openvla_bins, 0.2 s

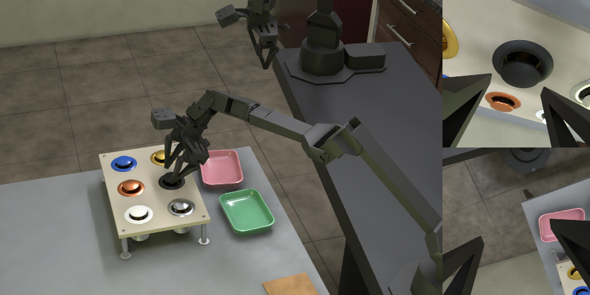R 98 -219 1811, -2 81 59, 18 59 -79, 66. L -116 53 1683, -50 78 37, 35 57 -74, 50. Camera 1131, 1 -81 -58

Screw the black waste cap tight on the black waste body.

128 128 128 128 128 128 255 132 131 135 115 91 132 192
